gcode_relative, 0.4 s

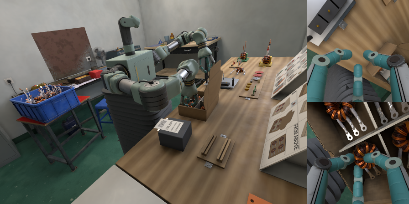R 390 -8 44, -12 25 -96, 42 -87 -27, 16, tips 0 -15 146, 16 10 146, -13 8 146. L 435 289 153, 29 -21 -93, 85 -39 35, 25, tips 0 20 147, 18 -10 146, -18 -10 147. Base. Camera 650 -725 472, -52 73 -46, 85 50 -16

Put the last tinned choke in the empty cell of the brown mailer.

T1 G91 G1 X0.0 Y0.0 Z0.0 A0.0 B0.0 C0.0 S23.4
T1 M100 (thumb) -2.0 -14.9 3.3
T1 M100 (index) 21.8 12.1 14.9
T1 M100 (middle) -20.9 5.2 6.8
T2 G91 G1 X0.0 Y0.0 Z0.0 A0.0 B0.0 C0.0 S25.5
